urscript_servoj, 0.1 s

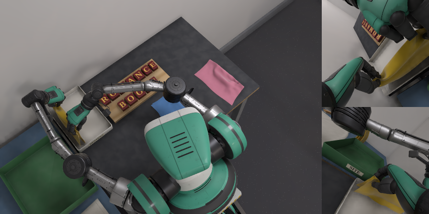R joints 117 -4 -84 56 124 -52 -38, 560 259 109, -2 30 -95, -1 95 30, 0, tips 16 50 123, 23 64 124, 6 59 126, -10 43 56, -22 42 51. L joints 117 30 -70 38 100 -89 -87, 735 264 108, 31 17 -94, 0 98 18, 0, tips 15 -34 124, 24 -46 124, 5 -46 124, -10 -43 56, -22 -41 51. Torso joints 89. Base. Camera -156 285 1520, 36 -25 -90, -62 -78 -4
servoj([2.0470, -0.0782, -1.4707, 0.9780, 2.1667, -0.9106, -0.6702]) # right
rq_move(255) # right
set_thumb([0.016, 0.050, 0.123]) # right
set_index([0.023, 0.064, 0.124]) # right
set_middle([0.006, 0.059, 0.126]) # right
set_ring([-0.010, 0.043, 0.056]) # right
set_little([-0.022, 0.042, 0.051]) # right
servoj([2.0392, 0.5196, -1.2276, 0.6651, 1.7505, -1.5536, -1.5122]) # left
rq_move(255) # left
set_thumb([0.015, -0.034, 0.124]) # left
set_index([0.024, -0.046, 0.124]) # left
set_middle([0.005, -0.046, 0.124]) # left
set_ring([-0.010, -0.043, 0.056]) # left
set_little([-0.022, -0.041, 0.051]) # left
set_torso([0.089])
set_base([0.000, 0.000, 0.0000])

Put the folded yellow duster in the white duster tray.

servoj([2.0025, -0.0290, -1.4689, 1.0468, 2.1509, -0.8617, -0.6837]) # right
set_thumb([0.017, 0.066, 0.116]) # right
set_index([0.022, 0.059, 0.122]) # right
set_middle([0.006, 0.048, 0.121]) # right
set_little([-0.021, 0.042, 0.051]) # right
servoj([2.0131, 0.5287, -1.2358, 0.7158, 1.7304, -1.5282, -1.4874]) # left
set_thumb([0.017, -0.052, 0.117]) # left
set_index([0.020, -0.038, 0.121]) # left
set_middle([0.005, -0.038, 0.120]) # left
set_ring([-0.010, -0.044, 0.055]) # left
set_little([-0.021, -0.041, 0.052]) # left
